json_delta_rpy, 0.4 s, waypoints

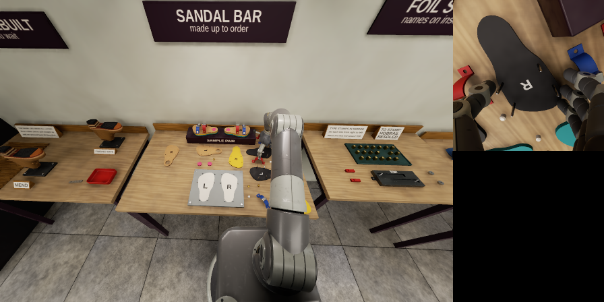R 753 -130 854, 0 -1 -100, 82 -58 0, 110, tips 0 -68 176, 30 66 178, 0 66 178, -30 66 178. Base. Camera 18 156 1701, 65 -1 -76, -1 -100 0

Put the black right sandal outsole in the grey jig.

{"arm": {"position": {"x": 0.0, "y": 0.1, "z": -2.3}, "rotation": {"roll": 0.0, "pitch": -0.1, "yaw": 0.0}, "grip": 0.61, "thumb": {"thumb_x": 0.0, "thumb_y": 13.0, "thumb_z": 0.0}, "index": {"index_x": 0.0, "index_y": -11.0, "index_z": 0.0}, "middle": {"middle_x": 0.0, "middle_y": -11.0, "middle_z": 0.0}, "ring": {"ring_x": 0.0, "ring_y": -11.0, "ring_z": 0.0}}}
